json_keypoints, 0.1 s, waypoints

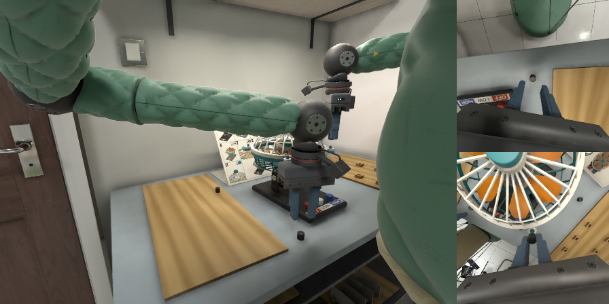R 597 -229 1010, 0 0 -100, 86 -51 0, 15. L 443 -26 871, 0 0 -100, 13 99 0, 32. Base. Camera 66 251 1139, 93 -26 -26, -28 -96 -3
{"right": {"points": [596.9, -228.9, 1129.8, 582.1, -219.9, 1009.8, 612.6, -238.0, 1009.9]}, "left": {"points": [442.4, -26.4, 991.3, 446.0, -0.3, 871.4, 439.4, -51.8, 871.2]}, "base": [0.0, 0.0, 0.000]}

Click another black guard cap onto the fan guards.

{"right": {"points": [597.1, -228.9, 1129.9, 588.9, -223.9, 1009.9, 606.1, -234.1, 1010.0]}, "left": {"points": [440.9, -25.2, 966.9, 444.6, 0.8, 846.9, 437.8, -50.6, 846.8]}}
